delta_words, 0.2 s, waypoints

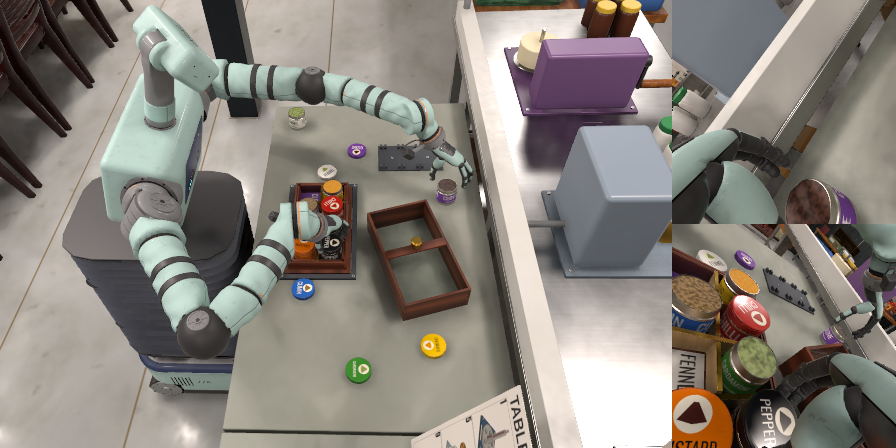R -65 1005 784, -1 100 2, 73 -1 68, 46, tips 12 9 105, 20 69 105, 5 68 105. L 235 999 970, 0 100 0, -96 0 30, 68, tips 13 1 104, 20 -79 106, 5 -80 105. Base. Camera 1873, -4 77 64, 100 5 0

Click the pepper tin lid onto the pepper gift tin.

R down 13 tipaway 0 close 15t504538489i498480496m499482496 L right 1 down 1 tipaway 0 close 1t500501500i500500500m500499500
